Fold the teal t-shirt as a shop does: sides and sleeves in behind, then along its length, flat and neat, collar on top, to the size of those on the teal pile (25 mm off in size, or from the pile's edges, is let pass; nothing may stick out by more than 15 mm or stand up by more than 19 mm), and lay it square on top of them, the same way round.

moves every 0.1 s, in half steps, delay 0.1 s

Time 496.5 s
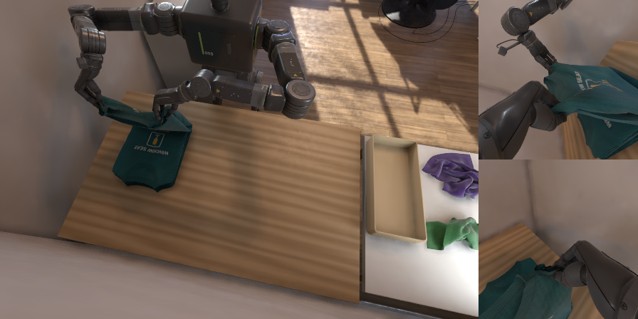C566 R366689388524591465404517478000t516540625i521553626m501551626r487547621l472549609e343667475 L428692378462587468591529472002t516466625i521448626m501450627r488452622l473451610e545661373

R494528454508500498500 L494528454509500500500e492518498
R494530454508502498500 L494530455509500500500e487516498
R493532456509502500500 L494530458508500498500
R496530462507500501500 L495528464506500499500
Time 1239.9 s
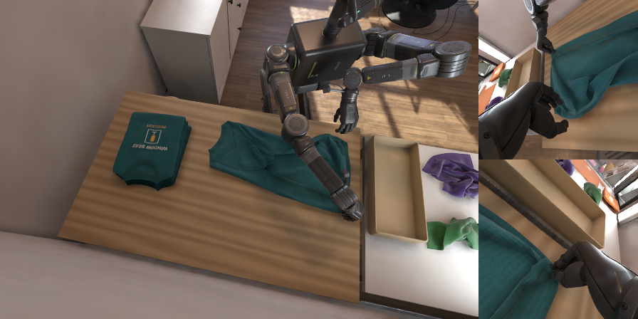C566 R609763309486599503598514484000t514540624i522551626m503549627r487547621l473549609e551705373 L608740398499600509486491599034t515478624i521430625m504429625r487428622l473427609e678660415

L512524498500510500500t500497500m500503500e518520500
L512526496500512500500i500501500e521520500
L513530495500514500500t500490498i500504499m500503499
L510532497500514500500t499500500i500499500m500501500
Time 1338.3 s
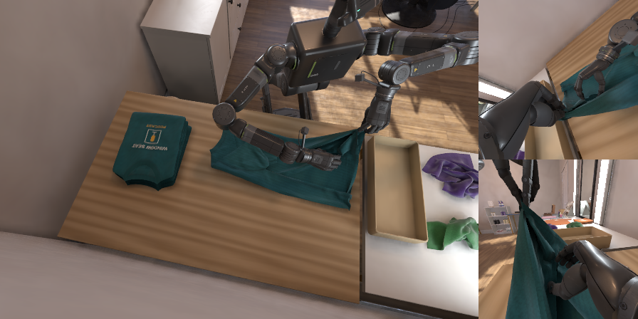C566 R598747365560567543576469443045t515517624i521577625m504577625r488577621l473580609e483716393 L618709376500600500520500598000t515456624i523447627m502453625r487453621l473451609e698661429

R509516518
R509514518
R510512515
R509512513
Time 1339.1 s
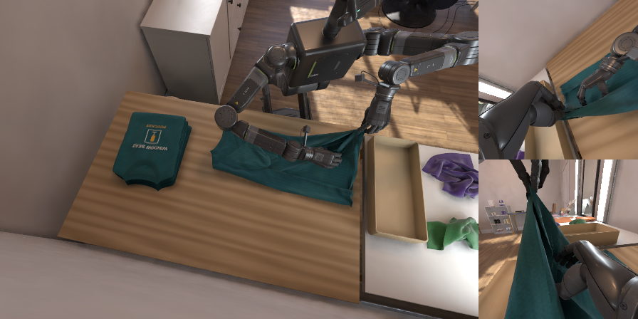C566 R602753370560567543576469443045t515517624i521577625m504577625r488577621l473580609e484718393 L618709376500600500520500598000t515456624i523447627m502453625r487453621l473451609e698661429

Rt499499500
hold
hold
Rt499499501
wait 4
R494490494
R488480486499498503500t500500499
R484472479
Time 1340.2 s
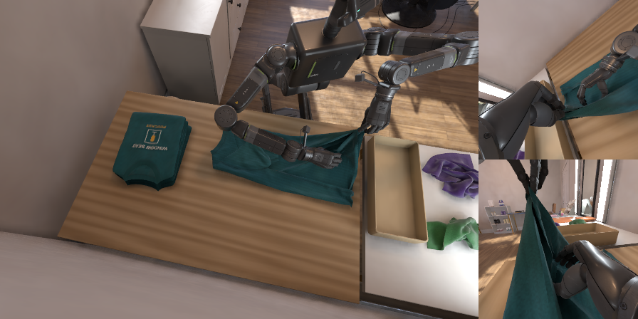C566 R601752369560568543576470443045t514516625i521577625m504577625r488577621l473579609e484718393 L618709376500600500520500598000t515456624i523447627m502453625r487453621l473451609e698661429

R481468474499498503500
R480466470499498503500
R478468467498496505500
R476468463
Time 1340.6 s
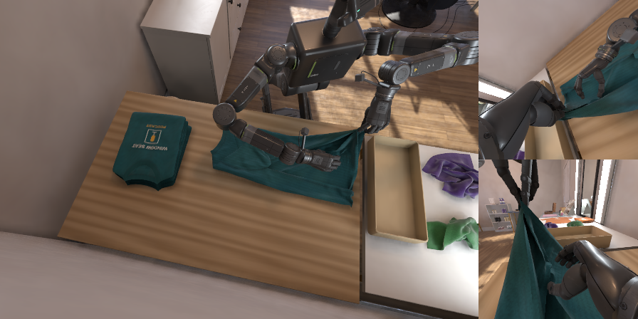C566 R597746363557569544578471444045t515516624i521577625m504577625r488577621l473579609e483715393 L618709376500600500520500598000t515456624i523447627m502453625r487453621l473451609e698661429

R472472460498496505500e502482492
R471478459498494508500e508482489
R472482456496492509500e513484486
R473484453495490512500
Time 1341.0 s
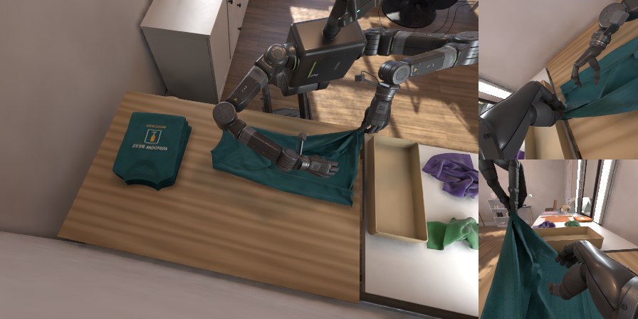C566 R590741354552573545581474448045t515516624i521577625m504577625r488577621l473579609e484712391 L618709376500600500520500598000t515456624i523447627m502453625r487453621l473451609e698661429

R470490452495488516500
R470488452495488516500
R471490454495488516500
R475492457495490516500
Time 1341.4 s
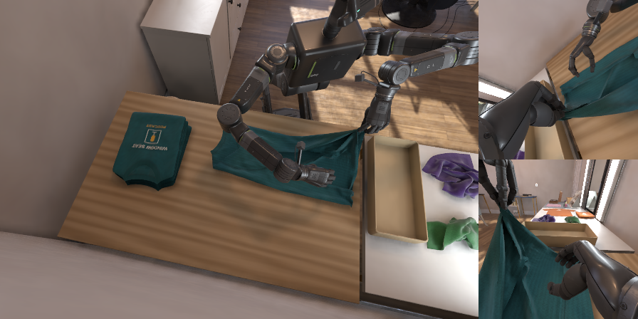C566 R583740343540579547588482456045t515516624i521577625m504577625r488577621l473579609e489709387 L618709376500600500520500598000t515456624i523447627m502453625r487453621l473451609e698661429

R476494459494490514500
R477494460495490512500
R480494466497490511500
R481494469497492511500
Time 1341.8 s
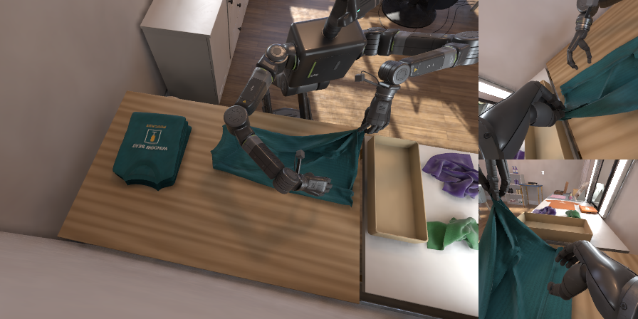C566 R577739334528584547592489463045t515516624i521577625m504577625r488577621l473579609e496706382 L618709376500600500520500598000t515456624i523447627m502453625r487453621l473451609e698661429

R485496476496494509500
R491496487
hold
hold
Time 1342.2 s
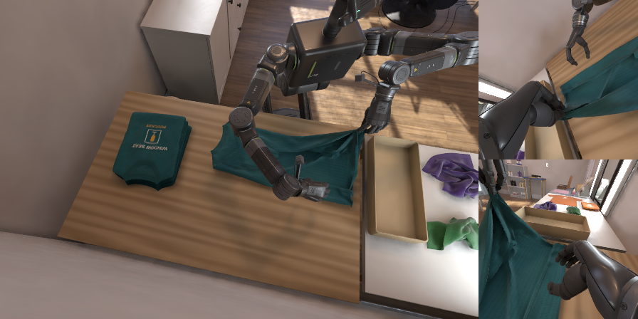C566 R574739329522586546594493467045t515516624i521577625m504577625r488577621l473579609e501704379 L618709376500600500520500598000t515456624i523447627m502453625r487453621l473451609e698661429

hold
R511498499497498504500t501501500r500497500l500497500
R523498497494498506500t501508500i500497500m500498500
R531498495493498504500t500502500i500499500r500498500
R531500495493498504500t500505500i500497500e522490491
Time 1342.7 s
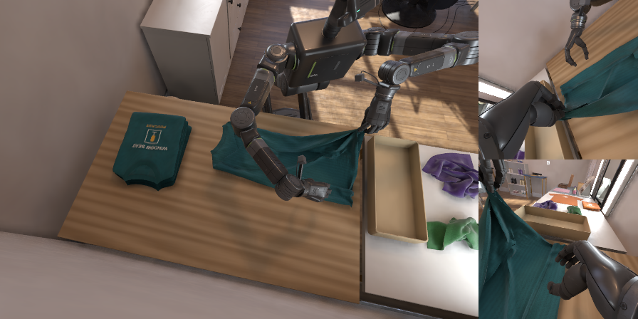C566 R577739328520588544595495468040t515520624i521575625m504576625r488575621l473577609e504703378 L618709376500600500520500598000t515456624i523447627m502453625r487453621l473451609e698661429

R533500494491496505500t500498500i500499500m500499500
R535500493489496506500
R539502493488496507500
R541504492488496507500
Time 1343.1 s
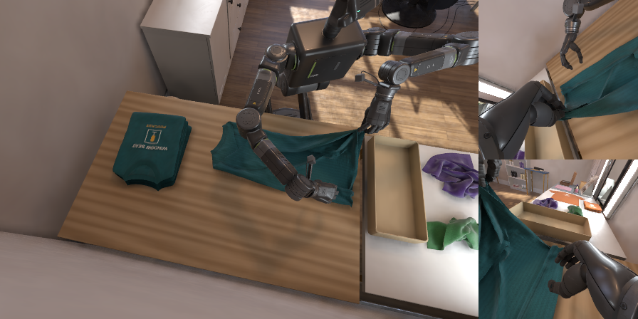C566 R583739327516590539595496471039t515520624i521574625m504574625r488575621l473577609e508702376 L618709376500600500520500598000t515456624i523447627m502453625r487453621l473451609e698661429

R541506492488496507500
R544508493488496507500
R545510492488496507500
R545510492486494507500
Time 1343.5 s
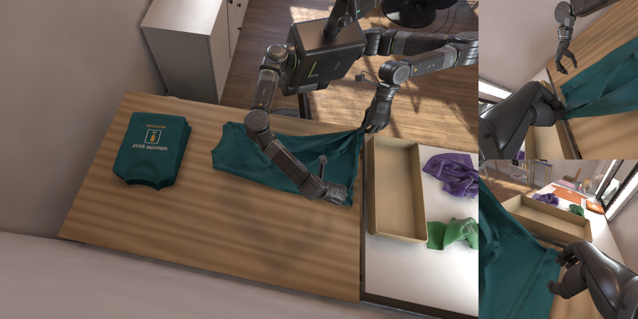C566 R592741324510594532597498474040t515519624i521574625m504574625r488575621l473577609e516701374 L618709376500600500520500598000t515456624i523447627m502453625r487453621l473451609e698661429

R545512492487494509500
R545512492487496509500e546490494
R545514492486496507500e546490494
R544512493485494506500
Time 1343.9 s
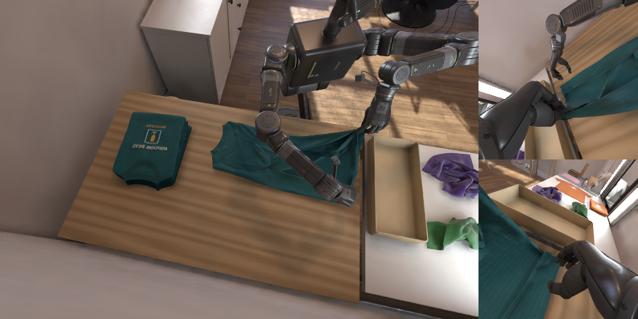C566 R602745321503597523597502478040t515519624i521574625m504574625r488575621l473577609e526699372 L619709376500600500520500598000t515456624i523447627m502453625r487453621l473451609e698661429

R548516493485494506500
R550518492486496507500
R548522493488496507500 L499498503
R542522494487496505500
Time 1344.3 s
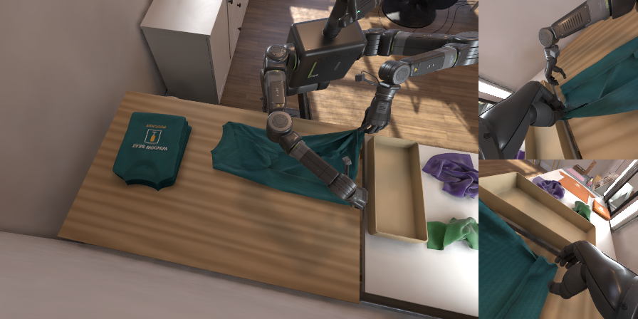C566 R612749319497599513598505481040t515519624i521574625m504574625r488575621l473577609e536699371 L619709376500600500520500598000t515456624i523447627m502453625r487453621l473451609e698661429

R532524497487496505500
R522524499488496504500
R511526499490498503500
R503526501
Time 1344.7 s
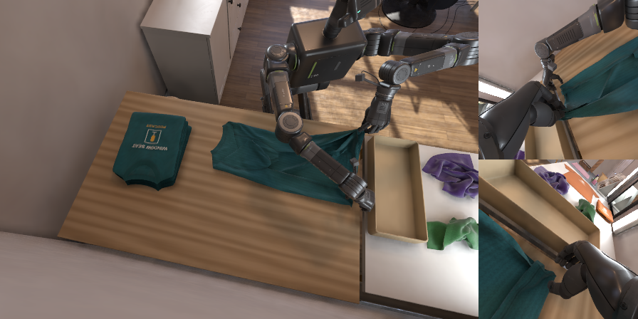C566 R619754317493600504598507484040t515519624i521574625m504574625r488575621l473577609e544701372 L619709376500600500520500598000t515456624i523447627m502453625r487453621l473451609e698661429

R499528503
R497528504
R496524502
R496522502
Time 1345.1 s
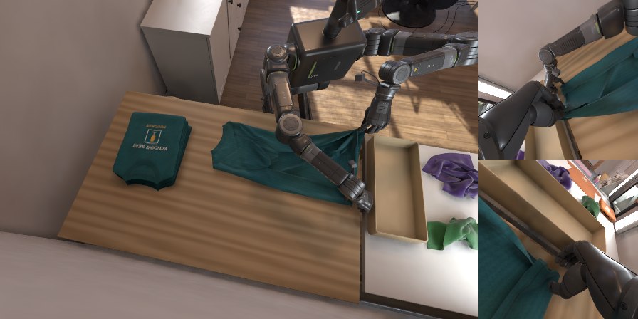C566 R619761317493600502598508484040t515519624i521574625m504574625r488575621l473577609e545704372 L619709376500600500520500598000t515456624i523447627m502453625r487453621l473451609e698661429

R497512504
R497502504
hold
hold
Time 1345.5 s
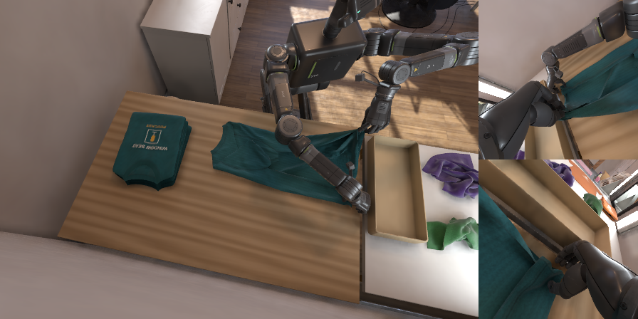C566 R619764317493600502598507484040t515519624i521574625m504574625r488575621l473577609e544706372 L619709376500600500520500598000t515456624i523447627m502453625r487453621l473451609e698661429

hold
hold
hold
R496498502
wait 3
R496498502501500502500t500504500i500496500m500495500r500495500l500494500
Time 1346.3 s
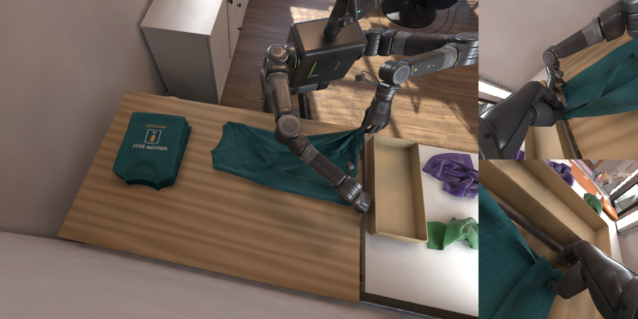C566 R619764317493600502598507484040t515519624i521574625m504574625r488575621l473577609e544706372 L619709376500600500520500598000t515456624i523447627m502453625r487453621l473451609e698661429

R495498503500500504500
R495500503500500504500t500504500i500496500m500495500r500495500l500494500
R493500504500500504500t500504500i500496500m500495500r500495500l500495500
R493500504500500504500m500495500r500495500l500495500e507490501
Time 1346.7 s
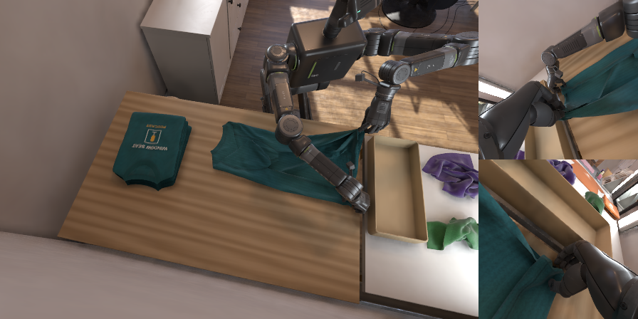C566 R618764317490600502598510484032t515523624i521570625m504569625r488570621l473570609e545706372 L619709376500600500520500598000t515456624i523447627m502453625r487453621l473451609e698661429

R492500502500500504500t500504500i500496500m500495500r500495500l500495500e507490501
R492500502500500504500t500504500i500496500m500495500r500495500l500496500
R493500504500500504500t500504500i500496500m500495500r500495500l500496500
R493500504500500504500t500504500i500496500m500495500r500495500l500496500
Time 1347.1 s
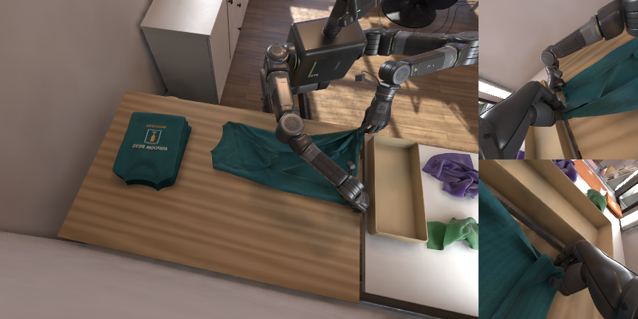C566 R617764317487599502598513484022t515528624i521566625m504563625r488563622l472564609e545704372 L619709376500600500520500598000t515456624i523447627m502453625r487453621l473451609e698661429

R492500502502500504500t500504500i500496500m500495500r500495500l500496500
R490500503t500504500i500496500m500495500r500495500l500496500
R490498503t500504500i500496500m500495500r500495500l500496500
R492498502t500504500i501496500m500495500r500495500l500496500
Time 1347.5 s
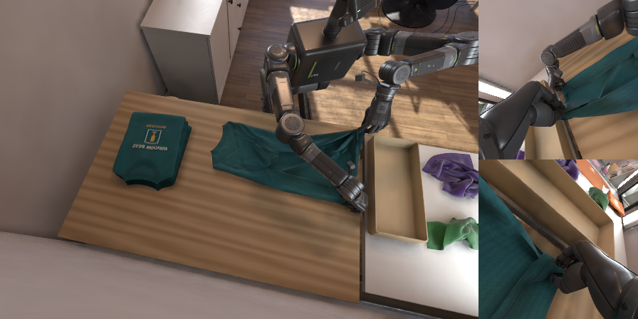C566 R615764318485599503598515484010t515533624i520561625m504556625r488556622l472559609e545704372 L619709376500600500520500598000t515456624i523447627m502453625r487453621l473451609e698661429

R493498504t500504500i501496500m500495500r500495500l500496500
Rt499504500i500496500m500495500r500495500l500496500
Rt499504500i500496500m500494500r500495500l500496500
Rt500505500i500495500m500494499r500495500l500496500
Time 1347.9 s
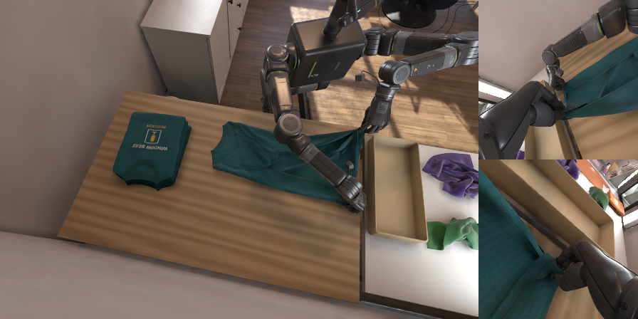C566 R614764318485599503598515484004t515536625i521557625m504552626r488551622l472554609e544704372 L619709376500600500520500598000t515456624i523447627m502453625r487453621l473451609e698661429

R498498501t500506500i500494500l500495500
Rt500503499i500494499
Ri500492499
Rt500512497i499494498
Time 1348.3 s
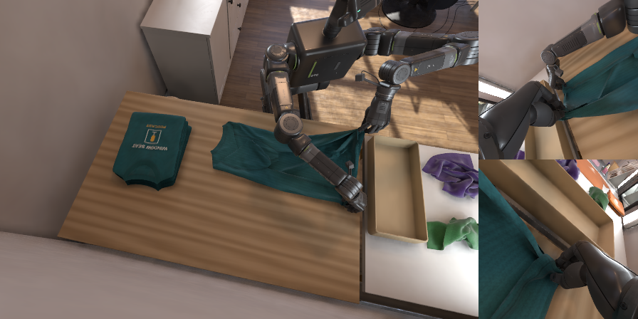C566 R615764318485599503598515484002t515535626i522554626m504550627r488547622l472549609e544704372 L619709376500600500520500598000t515456624i523447627m502453625r487453621l473451609e698661429

Rt502526491i498488495m501493496
Rt504538483i497482492m501489494
Rt505541479i498478490m502487493
hold
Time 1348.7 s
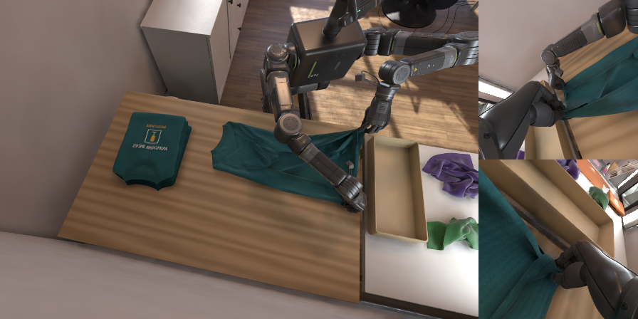C566 R614764318485599503598515484000t515537625i525553626m501550627r488547622l472549609e544704372 L619709376500600500520500598000t515456624i523447627m502453625r487453621l473451609e698661429

Ri494480490
Rt506540480i497478490
Rt506538480
hold
Ri498477489
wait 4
R500496500
R502494499
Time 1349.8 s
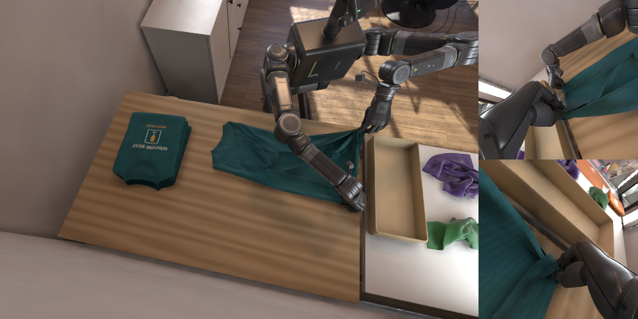C566 R614764318485599503598515484000t514540625i521554626m501550627r488546622l472549609e544703372 L619709376500600500520500598000t515456624i523447627m502453625r487453621l473451609e698661429

R501492497499500498500
R501488497
R500488496499500498500
R499492494499500498500
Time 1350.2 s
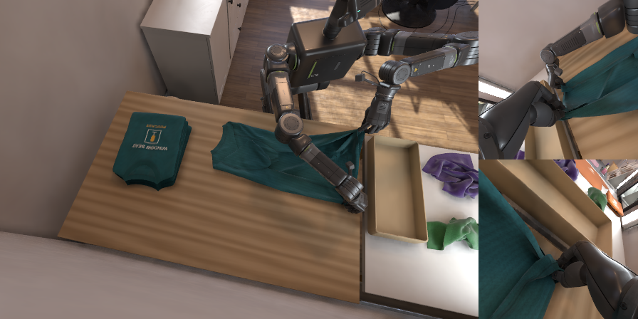C566 R615763317486599503598515484000t514541625i521554626m501550627r488546622l472549609e544703372 L619709376500600500520500598000t515456624i523447627m502453625r487453621l473451609e698661429

R498494492499500498500
R498496492499500498500
R497496490499500498500
R497496490501500497500
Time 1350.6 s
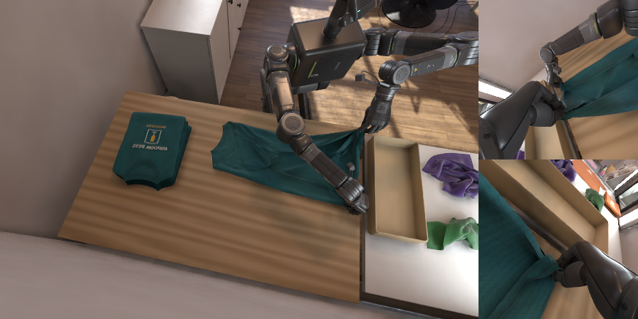C566 R615762315487599502598513484000t514541625i521554626m501550627r488546622l472549609e546703372 L619709376500600500520500598000t515456624i523447627m502453625r487453621l473451609e698661429

R497496490
R495498491499500498500
R495498491498500496500
R495498491
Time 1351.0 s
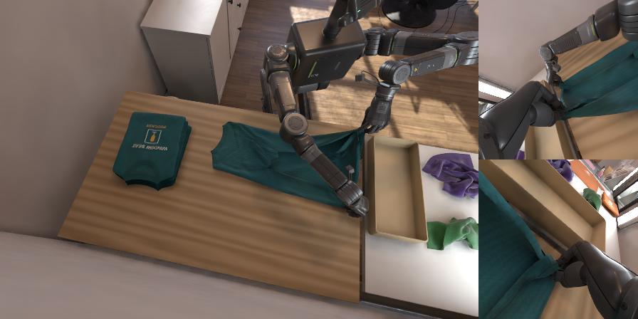C566 R614761312488599503598512484000t514541625i521554626m501550627r488546622l472549609e549704373 L619709376500600500520500598000t515456624i523447627m502453625r487453621l473451609e698661429

R496498493
R497498495
R498498496
hold
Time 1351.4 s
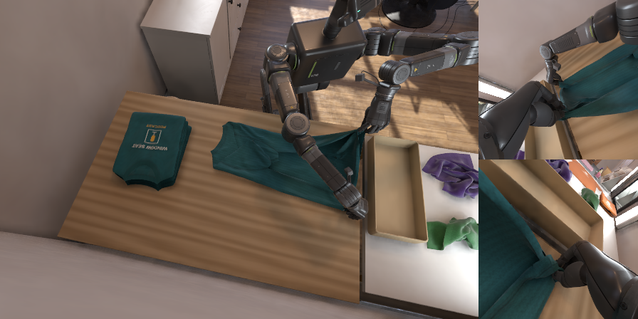C566 R614761310490599502598510484000t514541625i521554626m501550627r488546622l472549609e551704373 L619709376500600500520500598000t515456624i523447627m502453625r487453621l473451609e698661429

hold
hold
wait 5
L503500505
L506504511500502500500
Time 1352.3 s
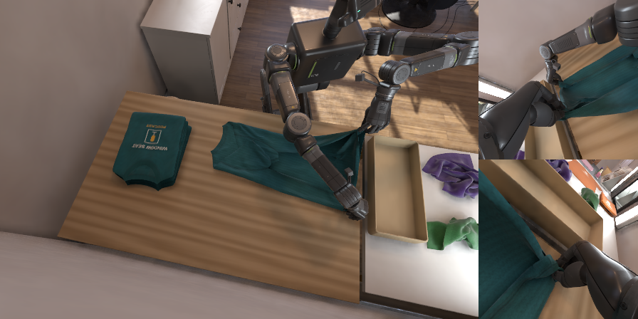C566 R614762310490599502598511484000t514541625i521554626m501550627r488546622l472549609e552704374 L619709376500600500520500598000t515456624i523447627m502453625r487453621l473451609e698661429

L507508514
L507508514500502500500
L509508513500502500500
L509510513
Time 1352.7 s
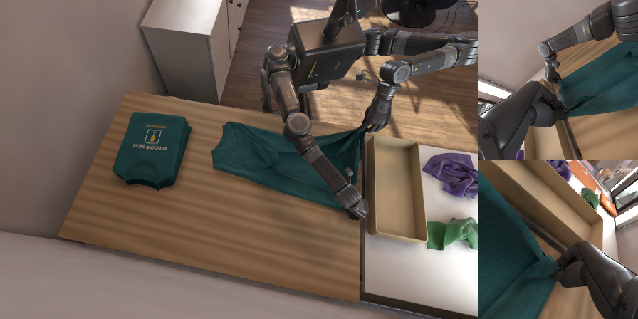C566 R614762310490599502598511484000t514541625i521554626m501550627r488546622l472549609e552704374 L621711378500600500521500598000t515456624i523447627m502453625r487453621l473451609e701663431

L508512516500502500500
L511514517500504500500
L511514517
L511516517500502500500
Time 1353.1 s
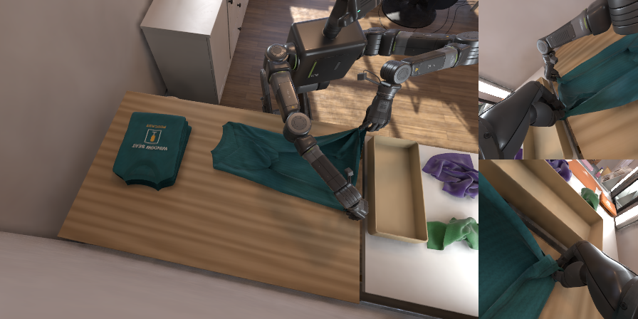C566 R614762310490599502598511484000t514541625i521554626m501550627r488546622l472549609e552704374 L623714381500600500523500597000t515456624i523447627m502453625r487453621l473451609e703665433

L511516517500502500500
L510518515500504500500
L510518515
L510520515501504497500
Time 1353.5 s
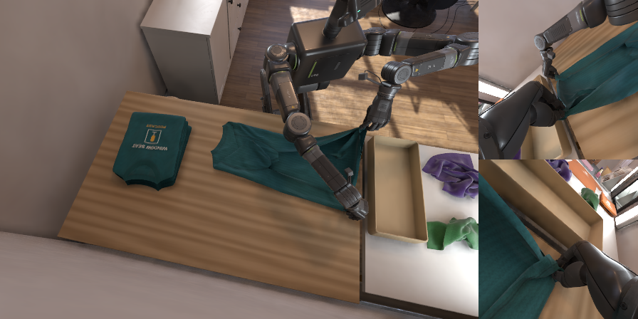C566 R614762310490599502598511484000t514541625i521554626m501550627r488546622l472549609e552704374 L625718384499600500525501597000t515456624i523447627m502453625r487453621l473451609e707668436

L512522514
L512522514500502500500
L511522512e514514513
L511524512500502500500e511512512
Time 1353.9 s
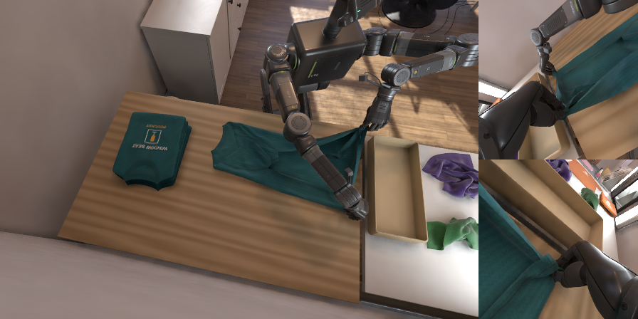C566 R614762310490599502598511484000t514541625i521554626m501550627r488546622l472549609e552704374 L629724387500600500527500596000t515456624i523447627m502453625r487453621l473451609e710672439

R496496502 L511526512e514512513
L508526511500502500500e512516510
L508526511500502500500
L510526511500502500500
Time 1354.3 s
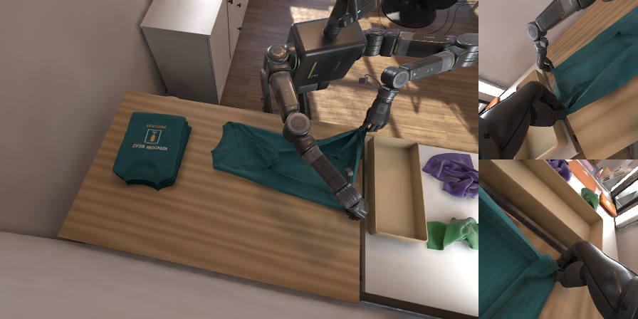C566 R614761309490599502598511484000t514541625i521554626m501550627r488546622l472549609e552704373 L631729389500600500528500596000t515456624i523447627m502453625r487453621l473451609e712674441

L508526511
L507526510500502500500
L506526508
L505524509500502500500
